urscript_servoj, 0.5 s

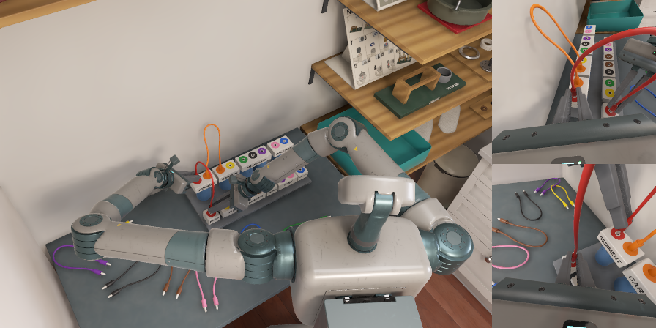R joints 93 -21 -136 81 20 -6 90, 499 355 90, 6 69 -72, 100 -8 1, 12. L joints 71 81 -97 105 116 -23 -47, 593 418 162, 53 -53 -67, -71 -71 0, 13. Torso joints 802. Base. Camera -462 338 1559, 62 -6 -78, -6 -100 3
servoj([1.6250, -0.3580, -2.3792, 1.4055, 0.3411, -0.1093, 1.5772]) # right
rq_move(231) # right
servoj([1.2319, 1.4075, -1.6875, 1.8250, 2.0265, -0.4067, -0.8194]) # left
rq_move(229) # left
set_torso([0.802])
set_base([0.000, 0.000, 0.0000])

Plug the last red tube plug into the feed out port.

servoj([1.6051, -0.3586, -2.3845, 1.3880, 0.3372, -0.1066, 1.5685]) # right
rq_move(255) # right
servoj([1.2118, 1.3997, -1.6851, 1.8129, 2.0447, -0.3943, -0.8451]) # left
rq_move(255) # left
set_base([0.000, 0.000, 0.0001])
